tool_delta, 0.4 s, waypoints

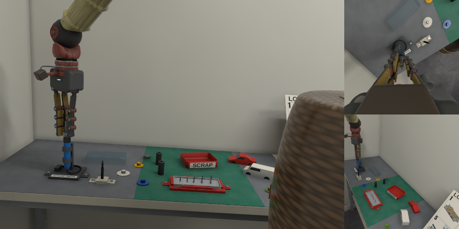R -297 249 828, 0 100 0, 84 0 -54, 20. Camera 1197, 2 21 98, 100 -7 0

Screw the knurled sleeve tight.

R500500500500500614490
